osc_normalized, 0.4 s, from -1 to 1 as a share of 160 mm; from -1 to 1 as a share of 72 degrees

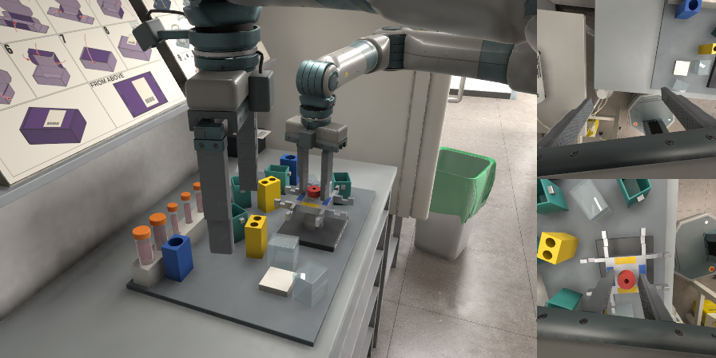R 568 -238 1020, 0 0 -100, -89 45 0, 44. L 635 204 1231, 0 0 -100, 0 -100 0, 128. Base. Camera 523 620 1484, 15 -88 -45, -99 -16 -2

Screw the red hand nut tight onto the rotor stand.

[0.002, -0.005, -0.002, 0.002, 0.000, 0.656, 0.31, 0.000, 0.000, 0.000, 0.000, 0.000, 0.000, -1.00, 0.000, 0.000, 0.000]
